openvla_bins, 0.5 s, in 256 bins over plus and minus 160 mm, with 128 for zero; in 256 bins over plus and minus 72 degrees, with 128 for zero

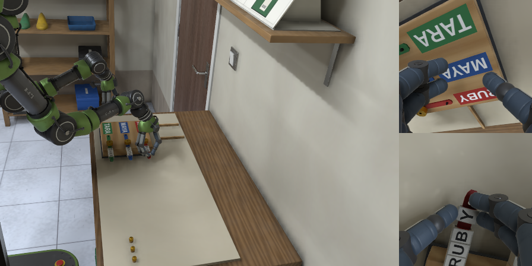R -207 80 1577, 0 98 22, -79 14 -60, 14, tips 0 -16 146, 12 12 146, -12 18 147. L -389 -114 1730, 11 92 39, 24 -40 88, 35, tips 0 26 146, 12 -26 147, -12 -25 146. Base. Camera 957, 10 -86 -51

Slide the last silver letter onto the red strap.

127 127 130 128 128 128 0 128 128 128 128 128 128 128 128 128 128 128 128 128 128 128 72 128 128 128 128 128 128 128 128 128 128 128 128
